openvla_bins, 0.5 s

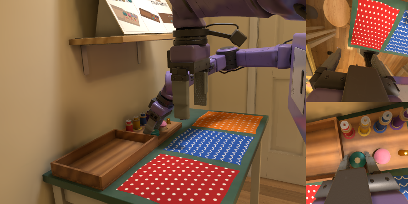R -6 101 957, -39 80 46, 49 -24 84, 50. L 80 7 532, 5 97 24, 49 -24 84, 94. Base. Camera 373, -5 -97 -24

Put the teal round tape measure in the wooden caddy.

128 130 128 128 128 128 124 128 128 128 128 128 128 255 128 128 128
